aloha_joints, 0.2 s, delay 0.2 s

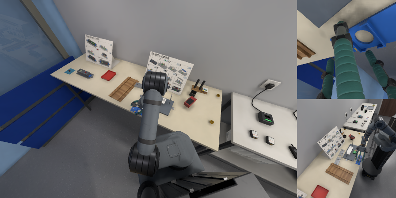R joints -90 114 46 117 70 39 -70, 466 152 29, 35 44 -83, -52 -64 -56, 83. Torso joints 796. Base. Head -13 54. Camera 11 152 761, 58 -14 -80, -23 -97 0
[-1.573, 1.988, 0.807, 2.050, 1.223, 0.673, -1.220, 0.65, 0.796, 0.000, 0.000, 0.000, -0.233, 0.935]

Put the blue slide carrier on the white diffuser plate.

[-1.573, 1.994, 0.811, 2.048, 1.222, 0.683, -1.228, 0.45, 0.796, 0.000, 0.000, 0.000, -0.233, 0.935]
